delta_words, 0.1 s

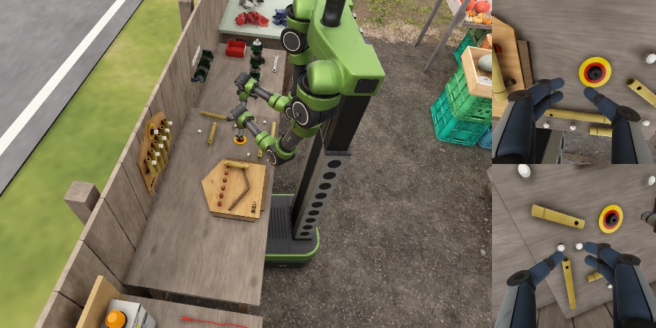R 31 1313 1419, -6 97 -23, -27 -24 -93, 29, tips 0 -24 145, 12 23 146, -12 23 146. L 21 1333 1238, 0 100 -6, 15 6 99, 29, tips 0 23 146, 12 -23 147, -12 -23 147. Base. Camera 2225, 3 79 61, 100 -4 0

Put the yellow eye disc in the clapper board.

R right 6 up 1 away 20 tipaway 5 tipright 1i500499500m500499500 L right 1 down 31 away 43 tipaway 1 open 1t500499500i500499500m500499500
